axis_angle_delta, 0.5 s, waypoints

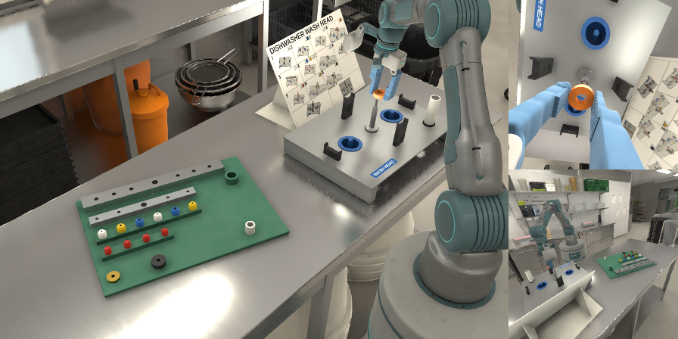R 658 -216 200, 8 3 -100, 94 33 8, 38. Base. Camera -444 703 1041, 70 -32 -64, -42 -91 1

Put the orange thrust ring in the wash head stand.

position: -0.4 1.3 -0.3; rotation: -0.62 0.61 0.49 0.2; gripper: 0.0
base: 0.0 0.0 0.0
